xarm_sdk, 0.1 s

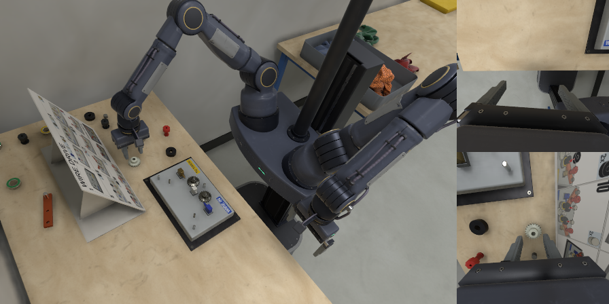R 540 -218 908, 0 0 -100, 100 7 0, 42. L 241 330 994, 0 0 -100, 0 -100 0, 110. Base. Camera 726 474 1791, -43 -48 -77, -84 52 15
right.set_servo_cartesian([539.7, -218.2, 908.2, -180.0, -0.2, 93.9])
right.set_gripper_position(325)
left.set_servo_cartesian([241.0, 330.1, 994.3, -180.0, 0.1, 0.0])
left.set_gripper_position(850)
base.move(0.0, 0.0, 0.0)

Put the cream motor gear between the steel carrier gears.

right.set_servo_cartesian([539.7, -217.7, 903.5, -180.0, -0.2, 93.9])
left.set_servo_cartesian([240.9, 330.0, 994.3, -179.9, 0.1, 0.0])
